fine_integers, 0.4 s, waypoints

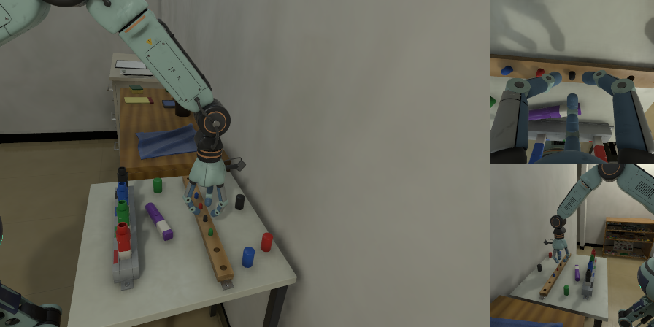R 540 -24 63, 0 0 -100, -41 -91 0, 34, tips 0 -26 146, 22 12 146, -21 13 146. Base. Camera 375 -611 519, 36 81 -46, 93 -35 11
54039,-2426,6295,30703,-6564,33,3426,0,-2566,14615,2175,1229,14639,-2120,1276,14624,0,0,0

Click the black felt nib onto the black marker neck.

54030,-2409,3578,30707,-6613,77,3409,0,-2575,14613,2203,1229,14649,-2155,1284,14635,0,-7,-1
